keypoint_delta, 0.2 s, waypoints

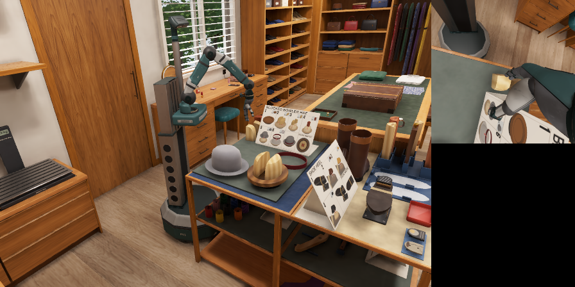R 216 722 1995, 26 79 -55, -31 61 73, 95, tips 15 8 124, 22 115 120, 4 121 123. Base. Camera 1698, -3 42 91, 100 6 0

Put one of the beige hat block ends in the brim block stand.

R508506526554496529508502510t500500500i500500500m500500500 B500500500
